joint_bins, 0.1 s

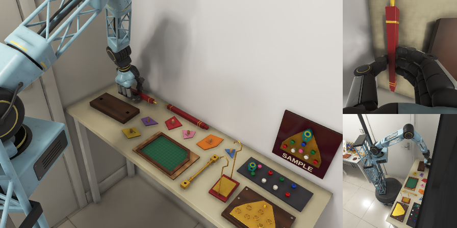R joints 21 61 24 97 -72 26 -100, 804 -65 791, 23 -11 -97, -88 40 -26, 13, tips 0 -38 180, 30 -1 169, 0 -1 169, -30 -2 169. Torso joints 586. Camera -355 -544 1635, 77 19 -61, 25 -97 1

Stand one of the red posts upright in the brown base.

128 127 129 128 129 129 127 1 128 128 128 128 128 128 128 128 128 128 128 128 128
